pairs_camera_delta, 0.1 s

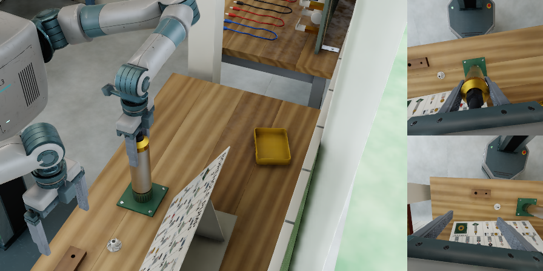R -314 206 1156, -2 72 69, 46 -61 65, 128. L -180 51 1432, -2 72 69, 36 -64 68, 59. Base. Camera 1221, 2 -72 -69

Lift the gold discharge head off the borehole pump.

R: position x=+0 y=+0 z=+0 rotation rx=-0.1 ry=+0.0 rz=+0.0 | L: position x=+0 y=+0 z=+0 rotation rx=+0.8 ry=-24.2 rz=-23.1 grip=-11 | base forward=+0 left=+0 turn_left=+0.0
